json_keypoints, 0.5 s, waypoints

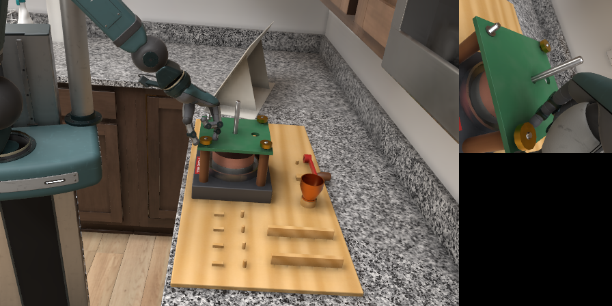R 111 444 1088, 26 9 -96, -22 97 3, 22, tips 15 21 124, 15 72 125, 6 44 74. Base. Camera 980 180 1556, -82 31 -49, 31 95 8
{"arm": {"points": [79.3, 432.7, 1203.2, 115.2, 423.5, 1087.2, 105.9, 464.3, 1088.6], "thumb": [15.5, 21.1, 123.8], "index": [15.2, 72.0, 125.2], "middle": [6.2, 43.8, 74.0]}, "base": [0.0, 0.0, 0.000]}

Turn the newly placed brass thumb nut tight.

{"arm": {"points": [63.1, 418.9, 1196.0, 117.1, 423.4, 1086.9, 100.7, 461.8, 1088.4], "thumb": [15.3, 21.2, 123.8], "index": [15.2, 71.6, 125.2], "middle": [6.1, 43.9, 74.3]}, "base": [-0.1, 0.0, 0.001]}
